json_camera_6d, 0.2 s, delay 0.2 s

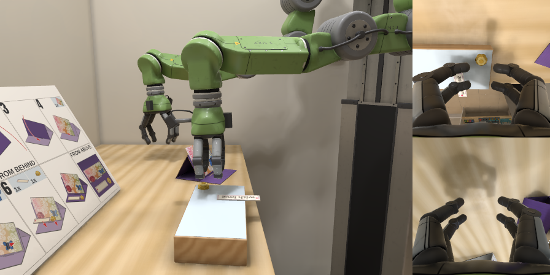R -155 6 1051, 9 98 15, 91 -2 -41, 60, tips 18 -38 146, 18 38 147, -18 38 147, -18 -38 147. L 12 82 662, 6 98 18, 12 -19 97, 36, tips 18 26 130, 18 -26 131, -18 -26 131, -18 26 130. Base. Camera 274, -1 -98 -18
{"right": {"position": [-0.155, 0.006, 1.051], "rotation": [0.402, -0.172, 0.899, 0.911, -0.020, -0.412], "gripper": 0.060, "thumb": [0.018, -0.038, 0.146], "index": [0.018, 0.038, 0.147], "middle": [-0.018, 0.038, 0.147], "ring": [-0.018, -0.038, 0.147]}, "left": {"position": [0.012, 0.082, 0.662], "rotation": [-0.991, 0.036, 0.126, 0.117, -0.190, 0.975], "gripper": 0.036, "thumb": [0.018, 0.026, 0.130], "index": [0.018, -0.026, 0.131], "middle": [-0.018, -0.026, 0.131], "ring": [-0.018, 0.026, 0.130]}, "base": [0.000, 0.000, 0.000]}

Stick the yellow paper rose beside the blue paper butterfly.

{"right": {"position": [-0.155, 0.006, 1.051], "rotation": [0.402, -0.172, 0.899, 0.911, -0.020, -0.412], "gripper": 0.060, "thumb": [0.018, -0.039, 0.146], "index": [0.018, 0.038, 0.147], "middle": [-0.018, 0.039, 0.147], "ring": [-0.018, -0.038, 0.147]}, "left": {"position": [0.014, 0.109, 0.667], "rotation": [-0.992, 0.040, 0.117, 0.108, -0.179, 0.978], "gripper": 0.037, "thumb": [0.018, 0.027, 0.131], "index": [0.018, -0.026, 0.131], "middle": [-0.018, -0.027, 0.130], "ring": [-0.018, 0.026, 0.131]}, "base": [0.000, 0.000, 0.000]}
